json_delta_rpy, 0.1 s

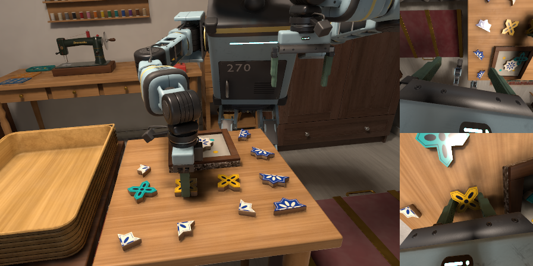R 672 -179 17, 0 -1 -100, -99 -15 0, 50. L 526 99 241, -1 1 -100, 0 -100 -1, 110. Base. Camera 1227 -52 432, -89 -14 -43, -13 99 -5

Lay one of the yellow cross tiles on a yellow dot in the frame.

{"right": {"position": {"x": 0.0, "y": 0.1, "z": 6.0}, "grip": 0.35}}
